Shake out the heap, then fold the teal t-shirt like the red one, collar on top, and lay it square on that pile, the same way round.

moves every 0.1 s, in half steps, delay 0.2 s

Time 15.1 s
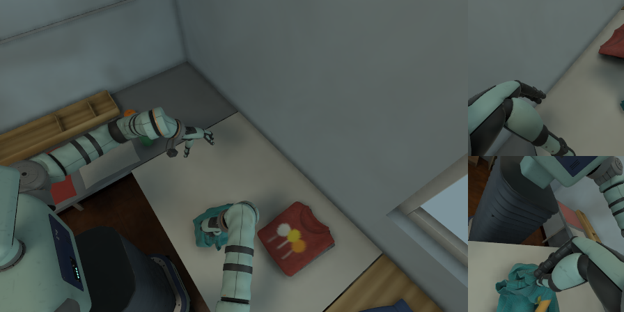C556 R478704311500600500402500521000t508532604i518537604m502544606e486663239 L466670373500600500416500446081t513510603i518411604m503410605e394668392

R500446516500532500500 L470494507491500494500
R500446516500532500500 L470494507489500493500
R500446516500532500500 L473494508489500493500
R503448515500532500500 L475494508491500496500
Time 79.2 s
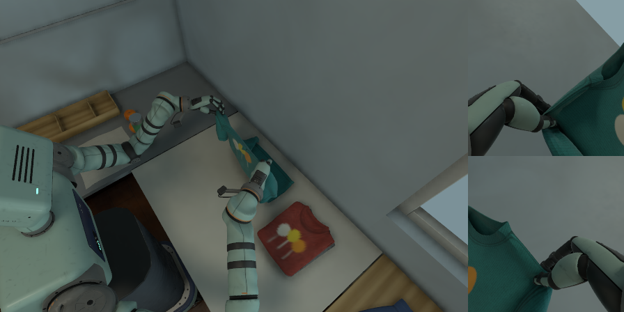C556 R519671354527569568548430553000t512531606i517541605m505541606e494664237 L482671411572569496432570479000t511465605i517456606m503456606e383711394

R460544476e491522479 L459544474499502504500
R460544476496498501500e491522479 L459544474499502504500
R468532480e491520486 L468532480499502504500
R484514490 L484514490
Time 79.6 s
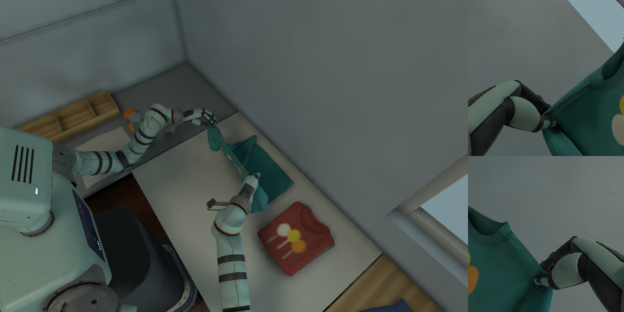C556 R510682348525571566549432554000t512531606i517541605m505541606e491670231 L473682406570571495430568479000t511465605i517456606m503456606e373718389

R497500497500500502500
hold
R498496500
hold
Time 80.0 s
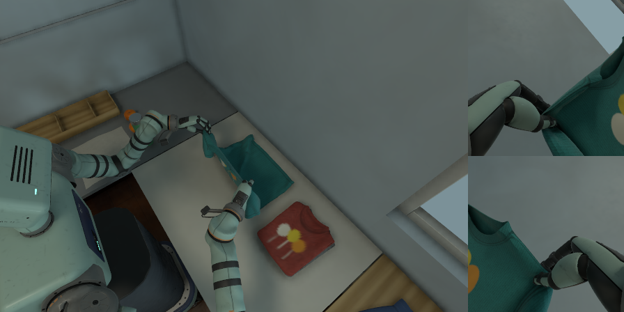C556 R507685346524572566549433555000t512531606i517541605m505541606e491671230 L470685404569572494429567479000t511465605i517456606m503456606e371719388

hold
R494496499 L496494501
R494494501 L494494501
hold
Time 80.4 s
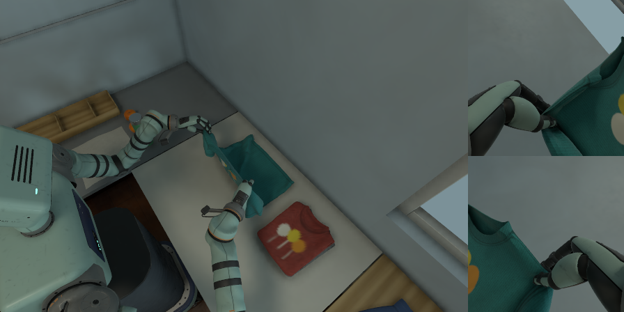C556 R507685346524572566549433555000t512531606i517541605m505541606e491671230 L470685404569572494429567479000t511465605i517456606m503456606e371719388

hold
hold
hold
hold
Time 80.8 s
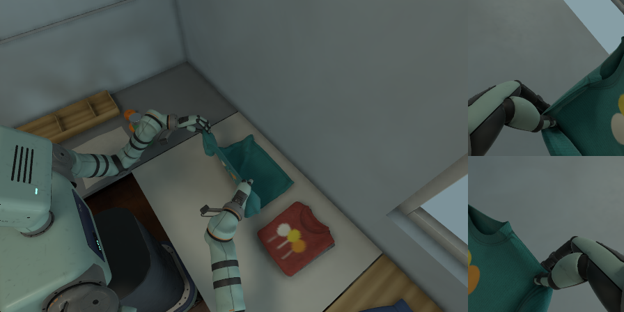C556 R506685347524572566549433556000t512531606i517541605m505541606e491671231 L470685404569572494429567479000t511465605i517456606m503456606e371719388

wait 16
R482512490497502497500 L484512490503498503500
R467528482491504496500 L470528480507496506500
R462534479489504495500 L462534477508496508500
R462534479488504497500 L464534477508496508500
